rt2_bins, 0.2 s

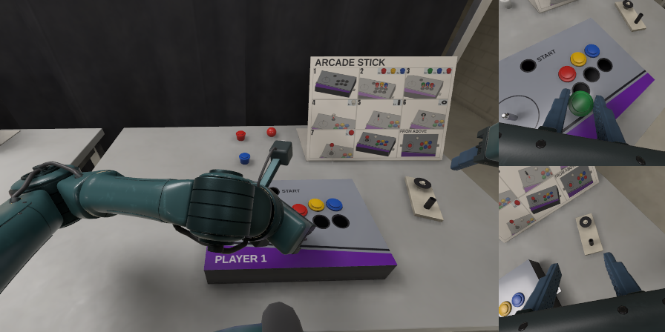R 436 -336 210, 60 -16 -78, -26 -96 -1, 60. L 370 -40 123, 53 -46 -72, -66 -75 0, 33. Base. Camera 113 10 454, 76 9 -65, 11 -99 0

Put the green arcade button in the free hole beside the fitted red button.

0 128 128 128 128 128 128 116 127 128 117 128 129 127 255 128 128 128
